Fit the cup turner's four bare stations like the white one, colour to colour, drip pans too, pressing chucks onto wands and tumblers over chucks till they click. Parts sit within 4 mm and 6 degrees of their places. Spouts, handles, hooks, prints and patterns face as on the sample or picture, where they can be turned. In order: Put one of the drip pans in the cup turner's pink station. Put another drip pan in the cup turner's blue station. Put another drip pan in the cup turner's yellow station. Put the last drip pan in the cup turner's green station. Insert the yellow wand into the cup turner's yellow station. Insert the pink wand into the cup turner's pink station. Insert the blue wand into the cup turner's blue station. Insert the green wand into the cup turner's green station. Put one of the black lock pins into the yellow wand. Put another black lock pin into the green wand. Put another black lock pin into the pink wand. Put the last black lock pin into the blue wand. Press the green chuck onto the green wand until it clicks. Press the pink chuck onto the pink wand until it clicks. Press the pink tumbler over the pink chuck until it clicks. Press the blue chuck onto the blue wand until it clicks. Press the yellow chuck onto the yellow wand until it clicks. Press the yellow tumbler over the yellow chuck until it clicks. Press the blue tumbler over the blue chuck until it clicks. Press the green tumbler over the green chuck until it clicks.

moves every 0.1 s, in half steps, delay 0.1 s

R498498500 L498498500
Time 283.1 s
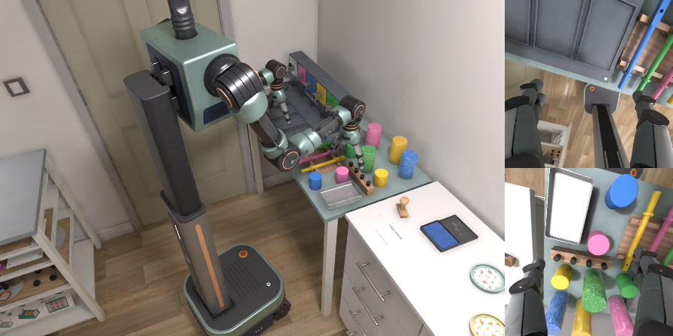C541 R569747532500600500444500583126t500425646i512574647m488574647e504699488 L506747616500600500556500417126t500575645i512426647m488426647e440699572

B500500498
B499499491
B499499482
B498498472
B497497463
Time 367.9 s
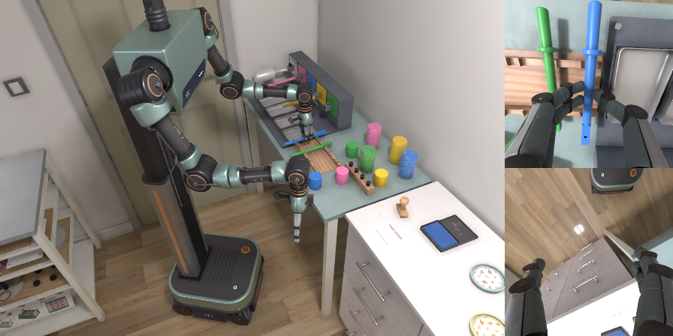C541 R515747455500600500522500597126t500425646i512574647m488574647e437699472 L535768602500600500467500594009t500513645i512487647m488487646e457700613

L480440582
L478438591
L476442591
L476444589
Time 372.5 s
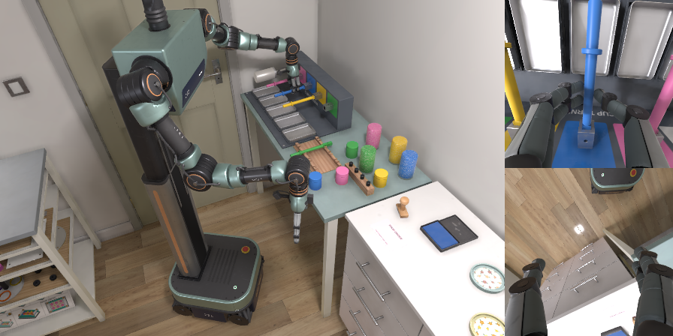C541 R515747455500600500522500597126t500425646i512574647m488574647e438698472 L528753682501600499465501594014t500516645i512485647m488485646e455668661

L494476499t500509500i500491500m500492500
L495458493
L500448471502502502500
L506448446501502506500
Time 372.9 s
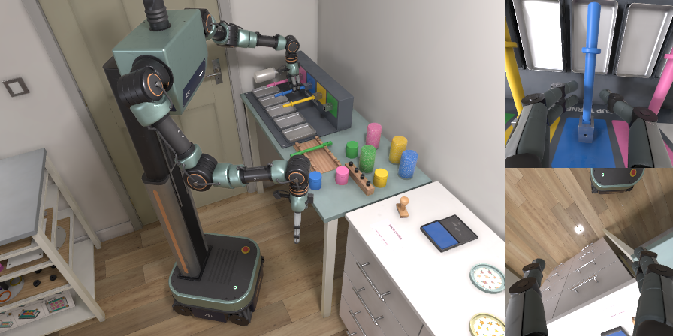C541 R515747455500600500522500597126t500425646i512574647m488574647e437699472 L528749682501600499465501594032t500525646i512476647m488476646e454665663

L510464418499502506500
L513484396499502504500m500499500
L513496384499504504500
L513500384499504504500
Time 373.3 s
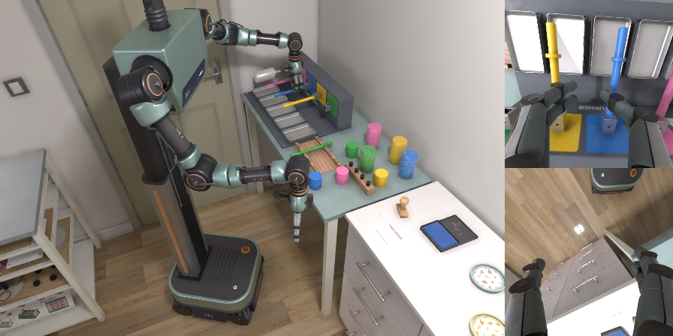C541 R515747455500600500522500597126t500425646i512574647m488574647e437699472 L530742666498600499467500594033t500526645i512475647m488476646e454666663

L513508384497502503500
L510518388497502503500
L509528393497502503500
L507532401
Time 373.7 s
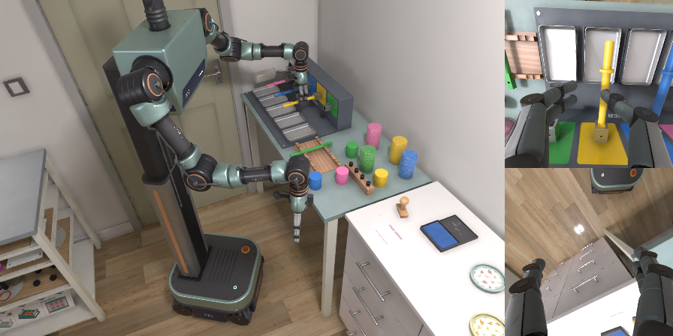C541 R515747455500600500522500597126t500425646i512574647m488574647e437699472 L533744643495600498469500595034t500526645i512475647m488475646e457680651

L506528426500502502500
L503520447
L500508473
L496502491
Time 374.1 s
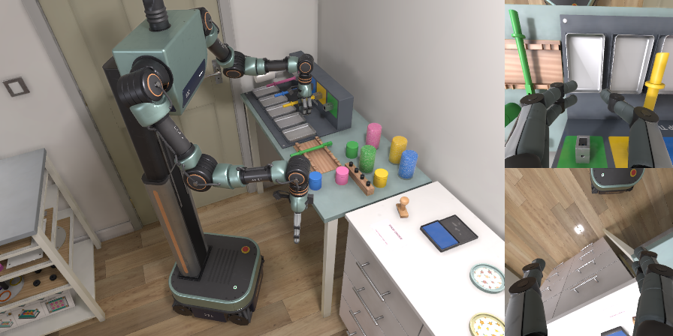C541 R515747455500600500522500597126t500425646i512574647m488574647e437699472 L535750626493600498470500595034t500526645i512475647m488475646e460689636

hold
hold
hold
hold
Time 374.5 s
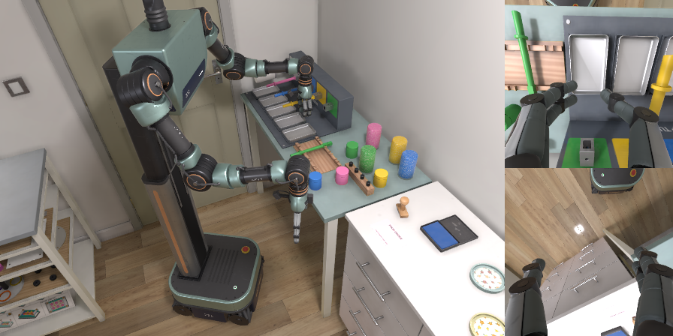C541 R514747455500600500522500597126t500425646i512574647m488574647e437699472 L535751625493600498470500595034t500526645i512475647m488475646e460690635

R498504498 L498502500
R498516500e502516498 L498516500e504518499
R496532499e502534500 L498532500e504536499
R496546501e502544500 L498544500e503546497
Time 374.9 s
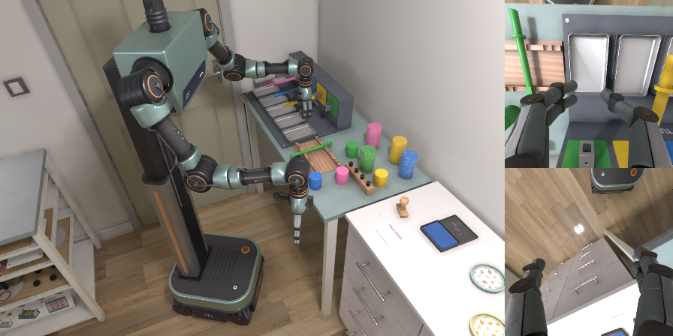C541 R514750455500600500522500597126t500425646i512574647m488574647e437700472 L535754625493600498470500595034t500526645i512475647m488475646e460691635

R498548500e502542500 L498548500e503544495
R498548500e502542500 L498546498e503544495
R498536500e502542498 L498534498e502542500
R498520500e504532499 L498518500e503530505
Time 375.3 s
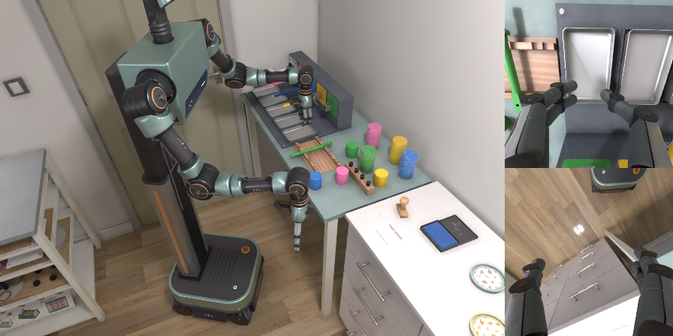C541 R515760455500600500522500597126t500425646i512574647m488574647e437709472 L535764625493600497470500595034t500526645i512475647m488475646e460700635

R498502500
hold
hold
hold
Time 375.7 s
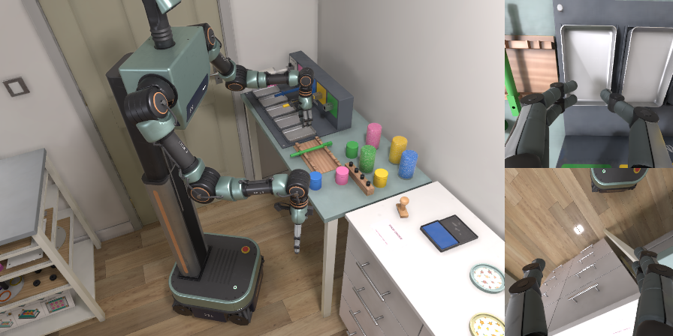C541 R515761455500600500522500597126t500425646i512574647m488574647e437713472 L535765625493600498470500595034t500526645i512475647m488475646e460704636

L500498482
L502498462
L506498436501498496500
L509498414
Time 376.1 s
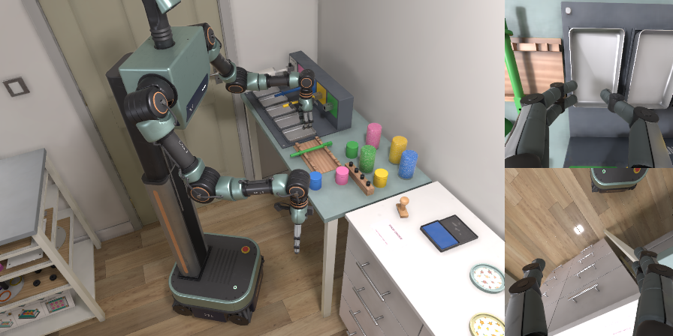C541 R515761455500600500522500597126t500425646i512574647m488574647e437713472 L536766620493600498470500595034t500526645i512475647m488475646e460706633

L510498400501498494500
L510500392501498494500
L509502395501498494500
L509504404503498497500
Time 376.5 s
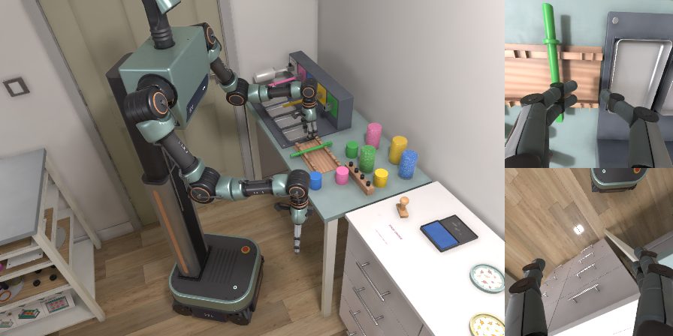C541 R515761455500600500522500597126t500425646i512574647m488574647e437713472 L539766599498600498468501595034t500526645i512475647m488475646e461711617

L505510429503498497500
L502514453
L498510481500498498500
L499502496
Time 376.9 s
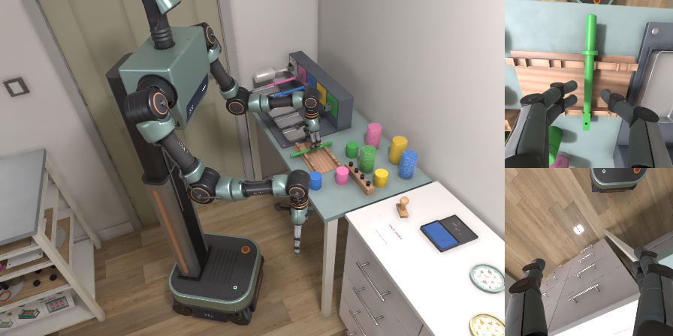C541 R515761455500600500522500597126t500425646i512574647m488574647e437713473 L540768586499600500467500594034t500526645i512475647m488475646e462714602

hold
hold
hold
hold
L500500502
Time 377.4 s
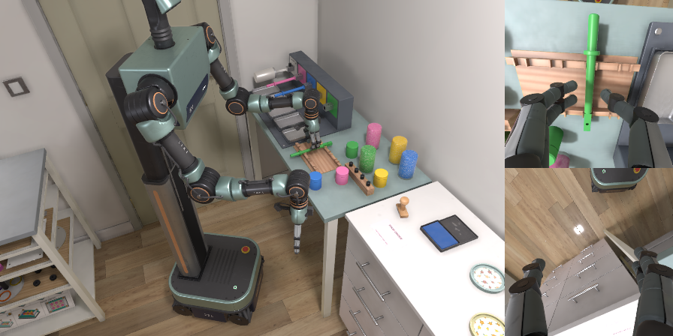C541 R514761455500600500522500597126t500425646i512574647m488574647e437713472 L540769586500600500467500594034t500526645i512475647m488475646e462714601

hold
hold
hold
L498514502t500495500i500506500m500504500
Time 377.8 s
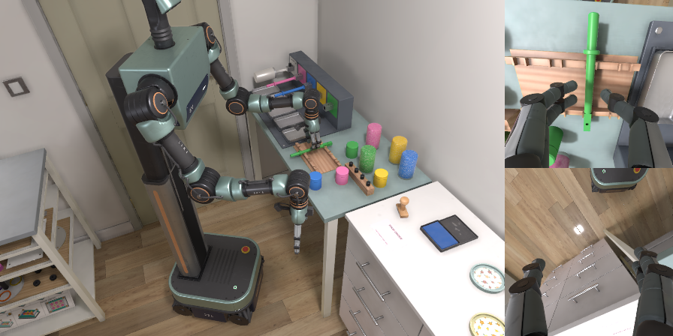C541 R514761455500600500522500597126t500425646i512574647m488574647e437713472 L540769586500600500467500594034t500526645i512475647m488475646e462714601

L498528502
L498532500t500495500i500506500m500504500
L498526500t500495500i500506499m500504500
L498512500t500495500i500506499m500504500
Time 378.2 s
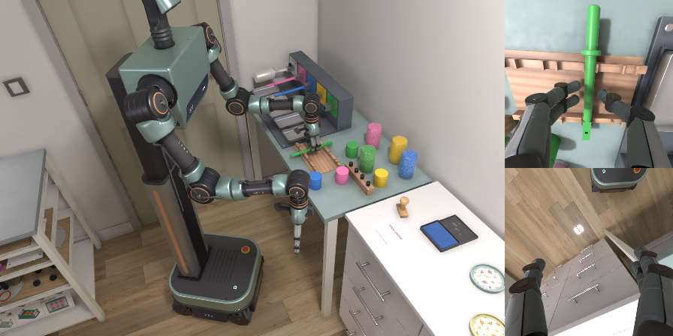C541 R514761455500600500522500597126t500425646i512574647m488574647e437713472 L540774586500600500467500594024t500521645i512481647m488479646e462714601

L498504500t500495500i500506500m500504500
Lt500495500m500504500
Lt500495500i500504500m500504500
Lt500501500i500501500m500504500
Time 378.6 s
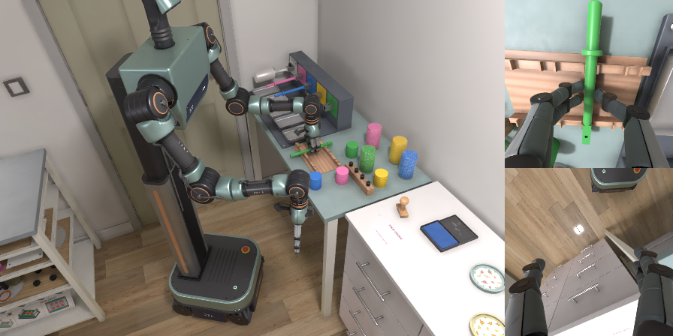C541 R514761455500600500522500597126t500425646i512574647m488574647e437713472 L540776586500600500467500594014t500516646i512486647m488483646e462714601

Lm500504500
Lt500501499i500500499m500504500
Lm500505500
Lt500495499i500504499m500502500
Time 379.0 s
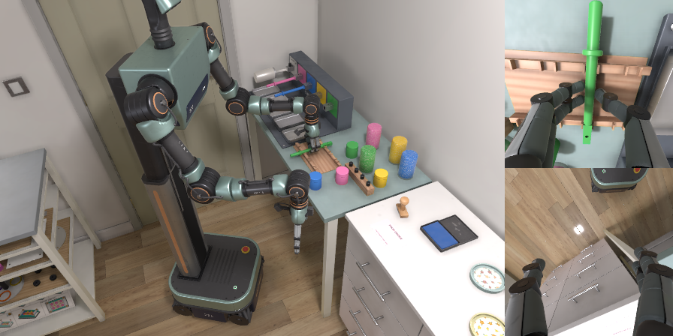C541 R514761455500600500522500597126t500425646i512574647m488574647e437713472 L540776586500600500467500594013t500517646i512486647m488487647e462714601

L498494502t500487495i500510497m500507497
L498482502t500480491i500515494m500513494
L497468503t500479490i500516493m500515492
L495458521i500516493m500516493
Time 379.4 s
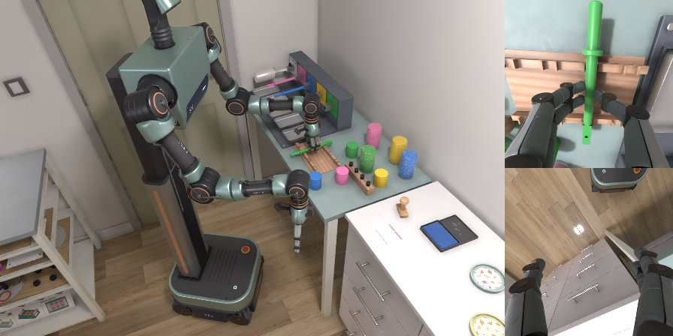C541 R515761455500600500522500597126t500425646i512574647m488574647e437713472 L540774586500600500467500594009t500514645i512488646m488488646e462714601

L491454543
L487454569m500515493
L483454586
L481452596
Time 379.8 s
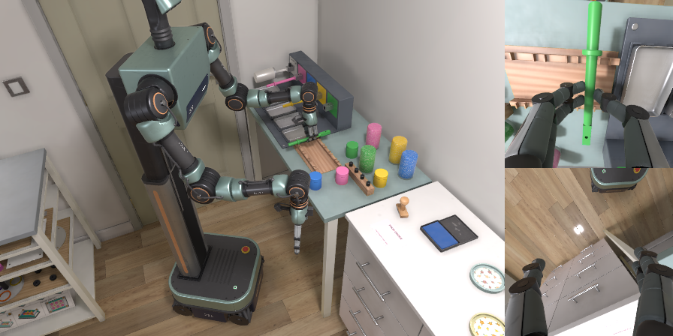C541 R515761455500600500522500597126t500425646i512574647m488574647e437713472 L539764596500600500467500594009t500514645i512488646m488488646e461713610

L481454596
L482456592
L486460583
L490470563
